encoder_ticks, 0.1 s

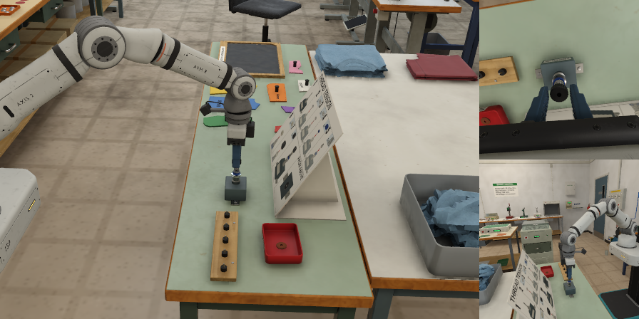R joints -27 54 65 0 61 -150, 673 311 115, 0 0 -100, 5 100 0, 31. Torso joints 514. Base. Camera 682 -992 877, 0 86 -50, 100 2 3
1741,2664,2791,2045,2737,340,31,514,0,0,2048

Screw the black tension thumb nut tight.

1741,2665,2791,2045,2736,327,31,514,0,0,2048
